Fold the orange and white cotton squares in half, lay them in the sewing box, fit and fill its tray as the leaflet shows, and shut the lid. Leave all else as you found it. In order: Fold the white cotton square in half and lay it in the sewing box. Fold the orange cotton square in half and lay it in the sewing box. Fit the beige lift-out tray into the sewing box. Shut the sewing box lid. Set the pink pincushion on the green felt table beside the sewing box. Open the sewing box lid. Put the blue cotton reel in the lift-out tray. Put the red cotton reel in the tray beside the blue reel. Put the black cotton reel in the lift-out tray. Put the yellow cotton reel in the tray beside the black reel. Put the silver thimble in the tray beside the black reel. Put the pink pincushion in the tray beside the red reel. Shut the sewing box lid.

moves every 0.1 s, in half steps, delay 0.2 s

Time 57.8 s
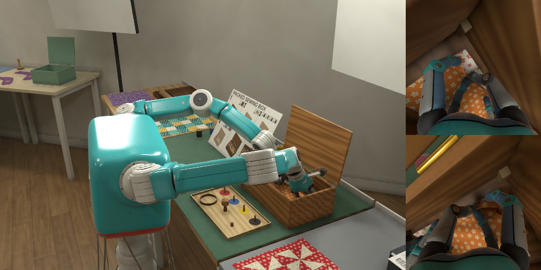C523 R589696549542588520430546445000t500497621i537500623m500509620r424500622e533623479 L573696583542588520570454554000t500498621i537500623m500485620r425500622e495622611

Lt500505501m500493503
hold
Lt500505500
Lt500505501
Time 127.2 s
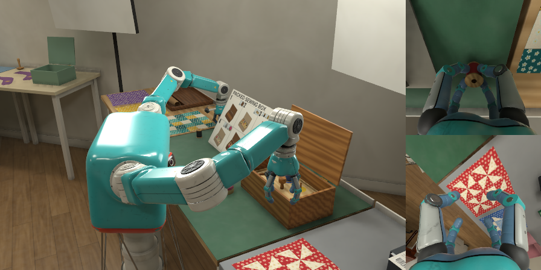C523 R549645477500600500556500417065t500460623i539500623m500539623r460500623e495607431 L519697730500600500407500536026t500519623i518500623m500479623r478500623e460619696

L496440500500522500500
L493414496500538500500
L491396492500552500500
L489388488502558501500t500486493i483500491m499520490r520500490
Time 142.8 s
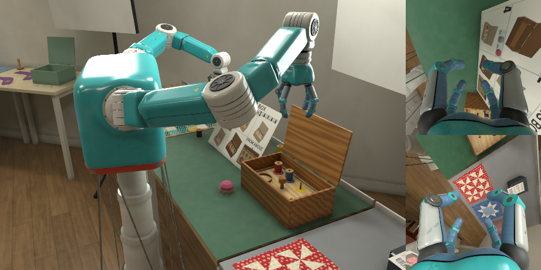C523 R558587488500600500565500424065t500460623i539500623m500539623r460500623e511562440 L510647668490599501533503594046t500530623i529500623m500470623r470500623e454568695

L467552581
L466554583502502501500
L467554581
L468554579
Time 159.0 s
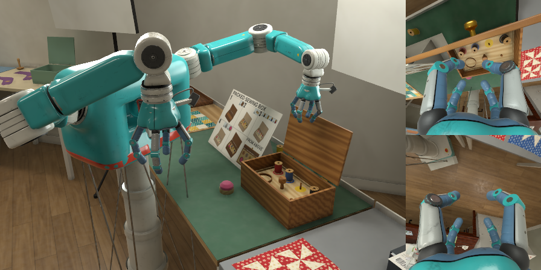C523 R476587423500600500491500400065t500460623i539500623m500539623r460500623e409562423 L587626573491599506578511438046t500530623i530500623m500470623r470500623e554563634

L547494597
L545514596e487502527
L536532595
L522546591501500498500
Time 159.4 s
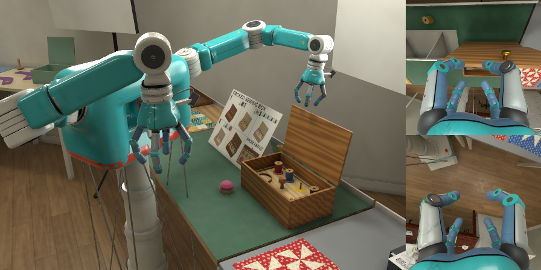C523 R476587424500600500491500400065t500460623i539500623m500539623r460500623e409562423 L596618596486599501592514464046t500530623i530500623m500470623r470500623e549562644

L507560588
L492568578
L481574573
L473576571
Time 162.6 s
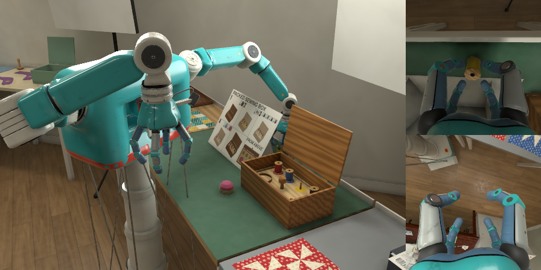C523 R476587424500600500491500400065t500460623i539500623m500539623r460500623e409562423 L584693658486599502592514464046t500530623i530500623m500470623r470500623e544586658

hold
L499496502
hold
hold
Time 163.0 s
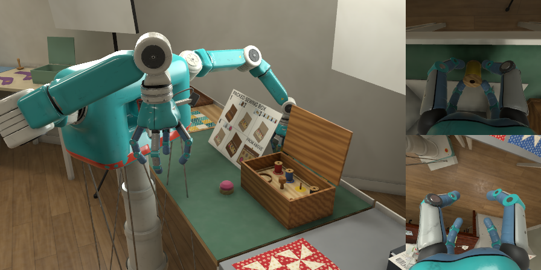C523 R476587424500600500491500400065t500460623i539500623m500539623r460500623e409562423 L584697658486599502592514464046t500530623i530500623m500470623r470500623e544589657

Lt500495500i496500500m500505500r505500500
hold
Li496500500m500505500r505500500
Lt500495500i496500500m500506500r505500500
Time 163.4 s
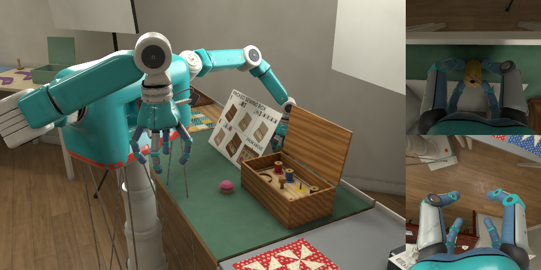C523 R476587424500600500491500400065t500460623i539500623m500539623r460500623e409562423 L584697658486599502592514464046t500529623i530500623m500470623r470500623e544589657

Lt500496500i496500500m500505500r505500500
Lt500496500i496500500m500506500r505500500
Lt500495500i495500500m500506500r506500500
Lt500501500m500501499r503500499
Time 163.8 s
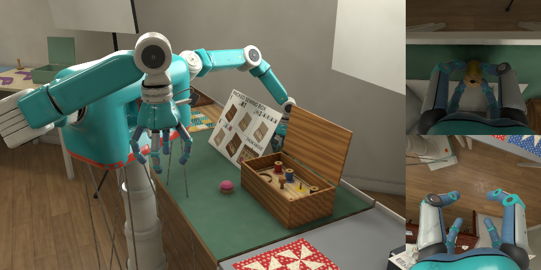C523 R476587424500600500491500400065t500460623i539500623m500539623r460500623e409562423 L584697658486599502592514464033t500523623i525500623m500477623r476500623e544589657

Lt500501500i495500500r501500499
Lt500495498i495500498m500508497r507500497
Lt500489496i488500494m500516494r515500494
Lt500488495i486500493m500517493r517500493
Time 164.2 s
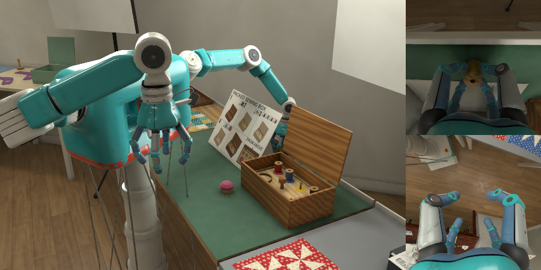C523 R476587424500600500491500400065t500460623i539500623m500539623r460500623e409562423 L584697658486599502592514464031t500522623i521500624m500478624r479500624e544589657

hold
hold
L503472499500506500500t500490496m500516493
L506442494500514500500
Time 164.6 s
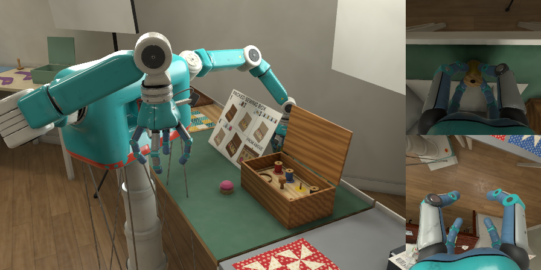C523 R476587424500600500491500400065t500460623i539500623m500539623r460500623e409562423 L584697658486599502592514464027t500520623i520500623m500480623r480500623e544589657

L512418482500524500500
L518406469500532500500
L521402456500534500500
L521404449500536500500
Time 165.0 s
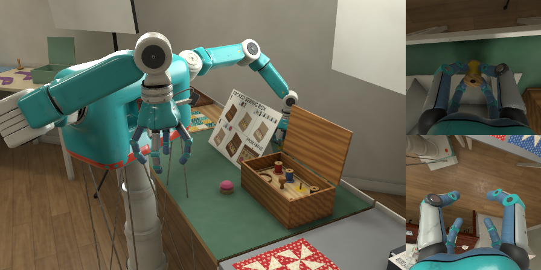C523 R476587424500600500491500400065t500460623i539500623m500539623r460500623e409562423 L585687656486599503588514454027t500520623i520500623m500480623r480500623e543581659

L519402448500538500500
L514398452500536500500
L507396459500536500500
L501394465500536500500
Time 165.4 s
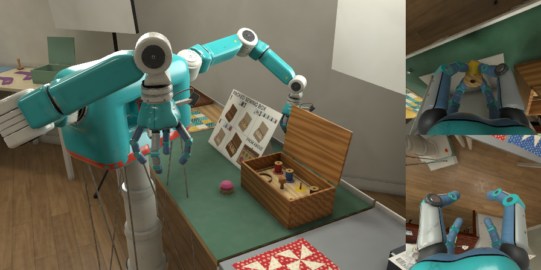C523 R476587424500600500491500400065t500460623i539500623m500539623r460500623e409562423 L590666646488599507572514432027t500520623i520500623m500480623r480500623e540571661

L490394467500536500500t500489495m501517492r516500492
L478396464500538500500t500488495i484500493m501519491r518500492
L464404456499538502500t500486494i483500492m501521490r520500490
L454414446499536502500t500486493i482500491m501522489r521500489
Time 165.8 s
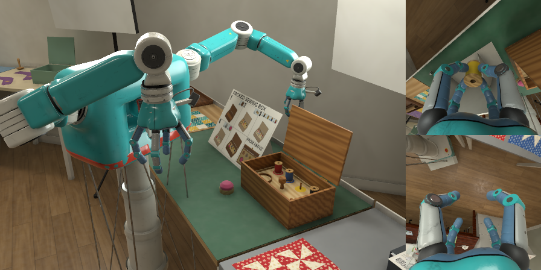C523 R476587424500600500491500400065t500460623i539500623m500539623r460500623e409562423 L591643637490599510551513415027t500520623i520500623m500480623r480500623e536564663

L449434436500536500500m501522489
L447454427500534500500
L455478418499532502500
L465502411499532502500
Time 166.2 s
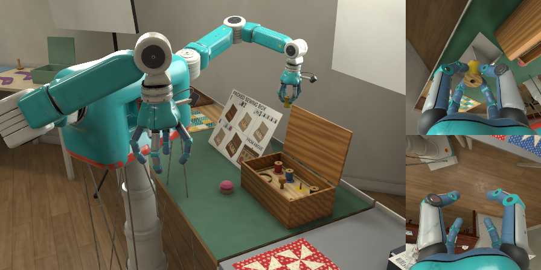C523 R476587424500600500491500400065t500460623i539500623m500539623r460500623e409562423 L582625625493599512525513404026t500520623i520500623m500480623r480500623e531559666

L478526405499534502500e547508457
L488542404499536502500e556514443
L499552406498538499500e558518433
L506562411498536499500e556526429
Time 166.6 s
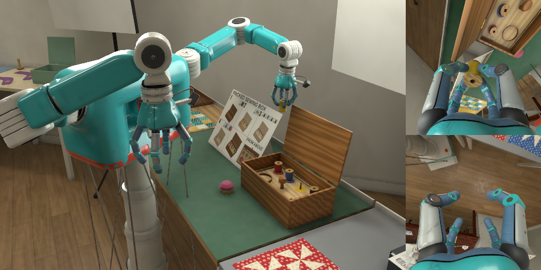C523 R476587424500600500491500400065t500460623i539500623m500539623r460500623e409562423 L574626606496599513500513401026t500520623i520500623m500480623r480500623e538560660

L513564413498534499500e553536425
L516570417499532502500
L520570422498520499500m501522488
L521572423498510499500m501522488
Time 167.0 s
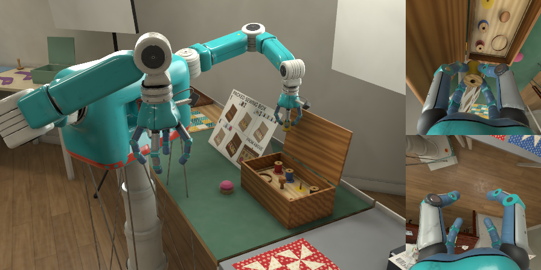C523 R476587424500600500491500400065t500460623i539500623m500539623r460500623e409562423 L576639586499599513473512404026t500520623i520500623m500480623r480500623e550566644

L520572425m501522488
L522572429m501522488
L522570433m501522489
L519564445i483500492m501522489
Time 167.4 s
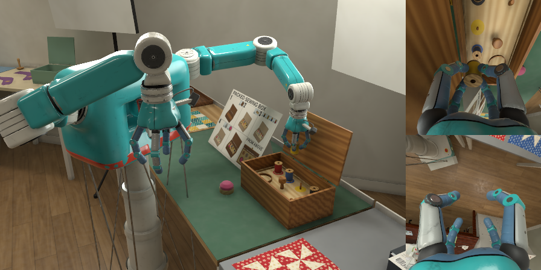C523 R476587424500600500491500400065t500460623i539500623m500539623r460500623e409562423 L580655569500599513463512408026t500520623i520500623m500481623r480500623e558577627

L511558469m502522489
L504550491m502522488
L500528500m502522488
L499506502m502522488
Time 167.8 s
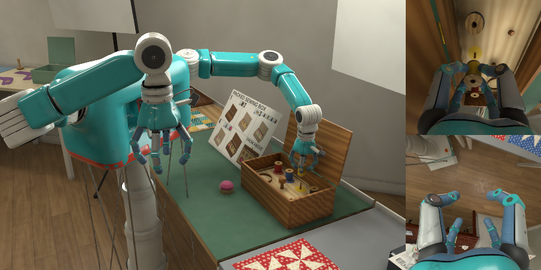C523 R476587423500600500491500400065t500460623i539500623m500539623r460500623e409562423 L584670557500599513464512408026t500520623i520500623m500481623r480500623e560587612

Lm502522488
Lm502522488
Lm502522488
L501500498m502522488
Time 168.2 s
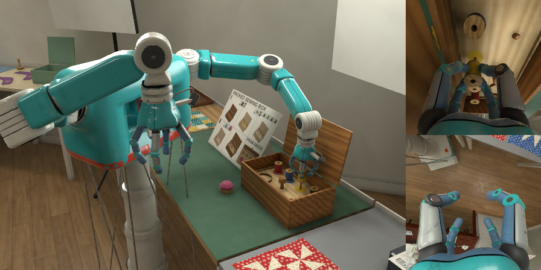C523 R476587423500600500491500400065t500460623i539500623m500539623r460500623e409562423 L585674557501599512464512408026t500520623i520500623m500481623r480500623e560590611

L504504498m502522488
L505506496m502522488
L505506496m502522488
L502506497m502522488
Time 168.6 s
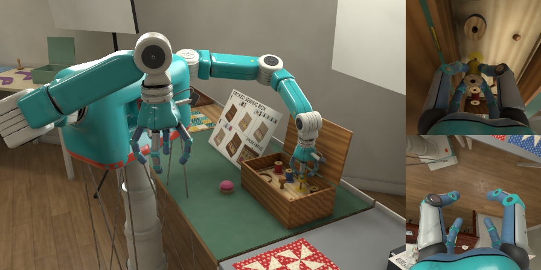C523 R476587423500600500491500400065t500460623i539500623m500539623r460500623e409562423 L585675557501599512464512408026t500520623i520500623m500481623r480500623e560590611

L500506500m502522488
L500506500m502522488
L499508502m502522488
L499512502m502522488
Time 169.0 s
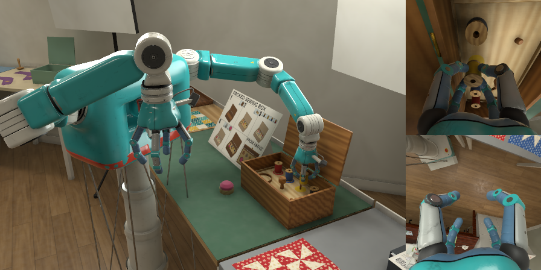C523 R476587423500600500491500400065t500460623i539500623m500539623r460500623e409562423 L586677556501599512464512408026t500520623i520500623m500481623r481500623e560592609

L499498502m502522488r520500490
Lm502522488
Lm503522489
L497498501m503521489
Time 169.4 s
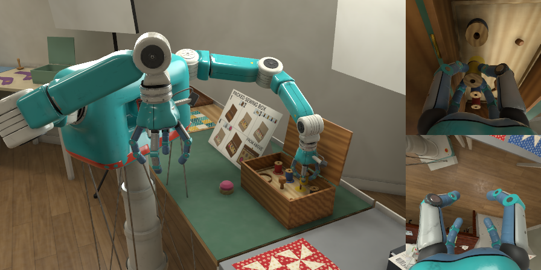C523 R476587424500600500491500400065t500460623i539500623m500539623r460500623e409562423 L586677556501599512464512408026t500520623i520500623m500481623r481500623e559592609

Lm503522489
Lm503522488
Lm503522488
L496498507489500498500m503522488
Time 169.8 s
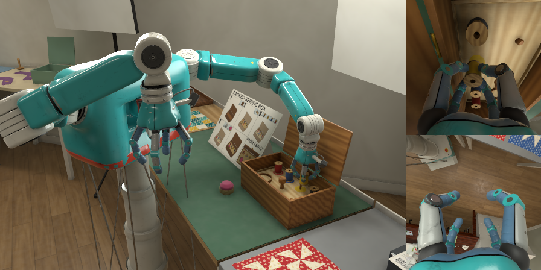C523 R476587424500600500491500400065t500460623i539500623m500539623r460500623e409562423 L586677556501599512464512408026t500520623i520500623m500481623r481500623e559592609

L494498513482500495500m503522488
L495502511486500496500m503522488
L497508505m503522488
L499512502m503522488
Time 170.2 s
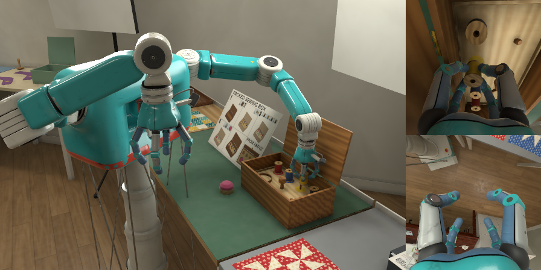C523 R476587423500600500491500400065t500460623i539500623m500539623r460500623e409562423 L586677557502600505464506407026t500520623i520500623m500481623r481500623e559591614

L500498500500500500500m503522489
L498496503m503521489
Lt501485493m503521489
L499498502m503522488
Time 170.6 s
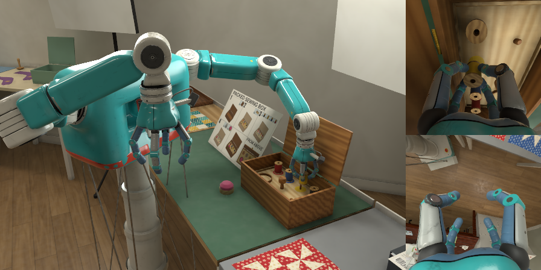C523 R476587423500600500491500400065t500460623i539500623m500539623r460500623e409562423 L586677557503600503464504407026t500520623i520500623m500481623r481500623e559591615

Lm503522488
Lm503522488
Lm503522488
L498496499504500500500m503522489r519500491
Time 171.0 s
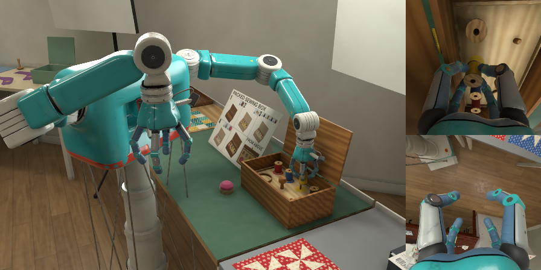C523 R476587423500600500491500400065t500460623i539500623m500539623r460500623e409562423 L586677557503600503464504407026t500520623i520500623m500481623r481500623e559591616

L499492497509500501500m504522489
L499494497508500503500t501485493m504522488
L498502499t501485493m504522488
L497508501t501485493m504522488
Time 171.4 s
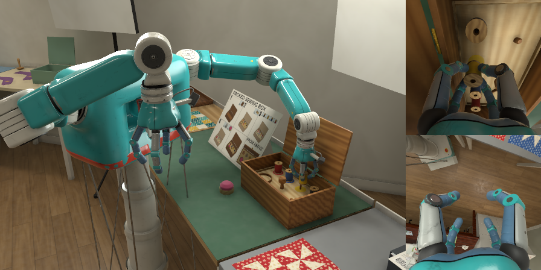C523 R476587424500600500491500400065t500460623i539500623m500539623r460500623e409562423 L586677557503600506464507407026t500520623i520500623m500481623r481500623e559591614

L499510502t501485493m504522488
L499512502t501485493m504522488
L499496502t501485493m504522489
Lt501485493m504522489
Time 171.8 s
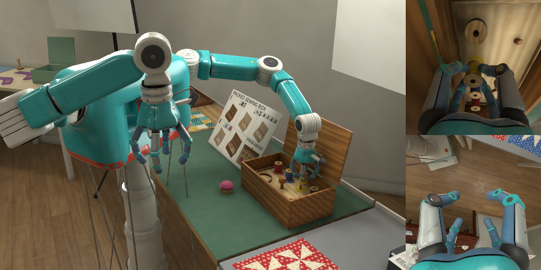C523 R476587424500600500491500400065t500460623i539500623m500539623r460500623e409562423 L586677556502600508464508407026t500520623i520500623m500481623r481500623e559592612

Lt501485493m504522489
Lm504522488
Lm504522488
Lm504522488
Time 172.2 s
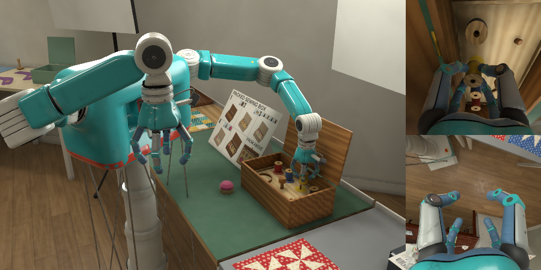C523 R476587423500600500491500400065t500460623i539500623m500539623r460500623e409562423 L586677556502600508464508407026t500520623i520500623m500481623r481500623e559592612

L496498502m504522488
L495494504498500499500m504522488
L494490506496500500500m504522488
L490492508492500497500m504522488
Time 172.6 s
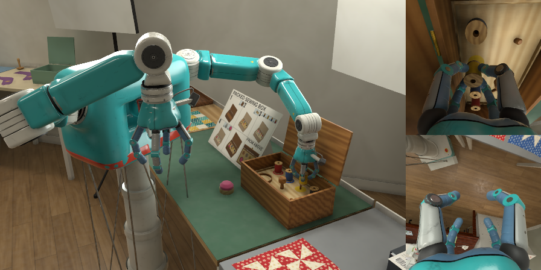C523 R476587423500600500491500400065t500460623i539500623m500539623r460500623e409562423 L586677556502600508464508407026t500520623i520500623m500481623r481500623e559592612

L488496507492500497500m504522488
Lm504522488
Lm504522488
Lm504522488
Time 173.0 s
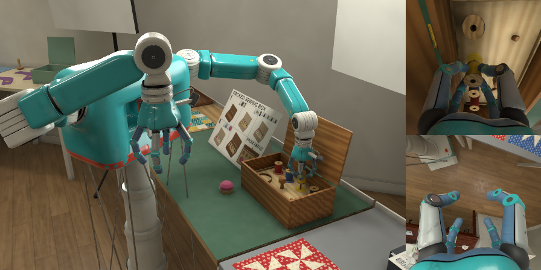C523 R476587424500600500491500400065t500460623i539500623m500539623r460500623e409562423 L584676558503600504464504407026t500520623i520500623m500481623r481500623e559590617

Lm504522488
L499498502m504522488
L499502502m504522488
L499506502t501485492m504522488
L499510502t501485493m504522489
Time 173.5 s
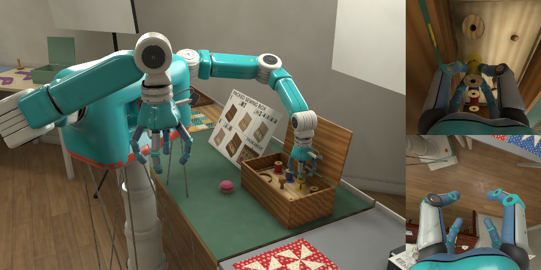C523 R476587424500600500491500400065t500460623i539500623m500539623r460500623e409562423 L584676558503600503464504407026t500520623i520500623m500481623r481500623e559590617

L499510502t501485493m504522489
L499510502t501485493m504522489
L499508502t501485492m504522488
L497508501t501485493m504522488
